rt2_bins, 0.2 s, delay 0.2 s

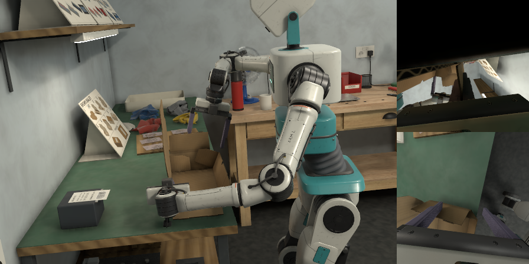R 408 -105 102, 27 5 -96, -95 -17 -27, 125. L 506 178 47, 17 -97 -16, 99 17 -1, 2. Base. Camera 220 1477 568, 13 -96 -26, -99 -11 -8

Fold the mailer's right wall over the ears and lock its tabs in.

0 141 137 128 129 125 130 6 128 128 128 128 128 128 254 128 128 128
